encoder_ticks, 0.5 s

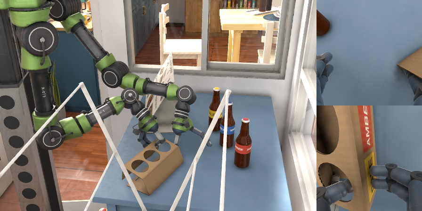R joints -27 -9 115 -45 -81 -119, 450 -141 852, 15 -11 -98, -79 58 -19, 3, tips 0 -10 126, 12 10 128, -12 10 128. L joints -25 33 55 38 -91 25, 619 -147 837, 37 -48 -80, -92 -27 -27, 125, tips 0 71 145, 12 -71 146, -12 -71 146. Torso joints 637. Camera 458 -1431 1730, 1 89 -46, 100 -3 -3
1736,1940,3355,1539,1132,694,3,0,-10,126,12,10,128,-12,10,128,1765,2418,2679,2484,1008,2327,125,0,71,145,12,-71,146,-12,-71,146,637

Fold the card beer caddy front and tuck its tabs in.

1803,1977,3335,1623,1125,623,1,0,3,120,12,-3,122,-12,-3,122,1757,2407,2681,2459,1036,2321,110,0,66,148,12,-71,146,-12,-71,146,637
